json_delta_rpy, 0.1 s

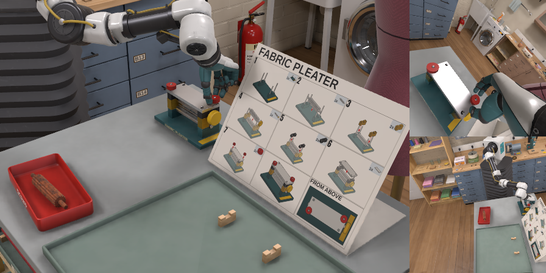R 534 -417 116, 0 0 -100, 55 83 0, 32, tips 14 23 124, 24 71 125, 6 71 125, -10 40 66, -21 39 59. Base. Camera 434 -1702 786, 5 85 -52, 100 -6 0

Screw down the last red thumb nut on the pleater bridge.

{"arm": {"position": {"x": 0.4, "y": 0.2, "z": -0.4}, "rotation": {"roll": 0.0, "pitch": 0.0, "yaw": 4.9}, "grip": 0.31, "thumb": {"thumb_x": 0.7, "thumb_y": 3.4, "thumb_z": 0.0}, "index": {"index_x": 0.2, "index_y": -3.4, "index_z": 0.0}, "middle": {"middle_x": 0.0, "middle_y": -3.6, "middle_z": 0.0}}}
